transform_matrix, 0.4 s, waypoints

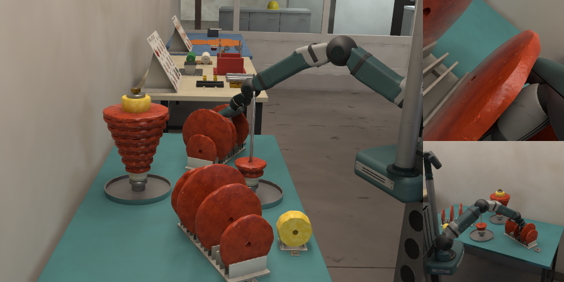R 596 468 70, 2 -5 -100, 72 70 -2, 89, tips 15 -5 125, 22 99 125, 4 98 125. Base. Camera -1107 1141 665, 89 -33 -31, -34 -94 2
matrix: -0.696 0.718 0.022 0.596 0.716 0.696 -0.051 0.468 -0.051 -0.020 -0.998 0.070; gripper: 0.089; thumb: 0.015 -0.005 0.125; index: 0.022 0.099 0.125; middle: 0.004 0.098 0.125
base: 0.000 0.000 0.000

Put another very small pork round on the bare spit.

matrix: -0.692 0.722 0.021 0.597 0.721 0.692 -0.050 0.468 -0.051 -0.019 -0.999 0.113; gripper: 0.074; thumb: 0.016 0.012 0.127; index: 0.021 0.088 0.127; middle: 0.004 0.094 0.126
